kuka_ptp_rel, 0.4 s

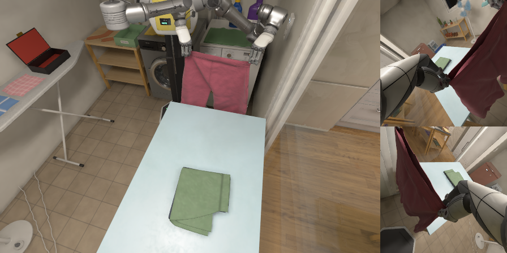R joints 97 19 -73 126 -112 95 -72, 334 93 393, -13 -4 -99, 94 30 -13, 0, tips 17 42 134, 25 55 136, 4 53 136, -12 51 131. L joints -6 51 37 134 87 -92 -13, 427 455 392, 11 -9 -99, -77 63 -14, 0, tips 18 -50 133, 28 -58 137, 5 -47 131, -11 -51 131. Torso joints 883. Base. Camera 1324 158 986, -60 -4 -80, -2 100 -4

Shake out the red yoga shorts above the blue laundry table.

; hold
